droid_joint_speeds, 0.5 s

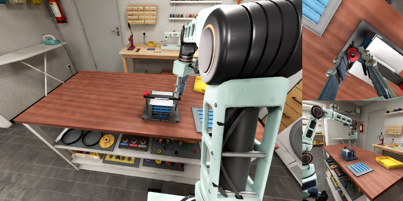R joints -23 19 -24 85 7 78 -50, 516 43 157, 0 -1 -100, -76 65 0, 28. Torso joints 233. Base. Head 6 40. Camera 4 144 519, 76 8 -64, 11 -99 0

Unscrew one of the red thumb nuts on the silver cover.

[0.28, -0.02, 0.37, -0.01, -0.12, 0.00, -2.01, 0.86, 0.000, 0.000, 0.000, 0.000, 0.00, 0.00]
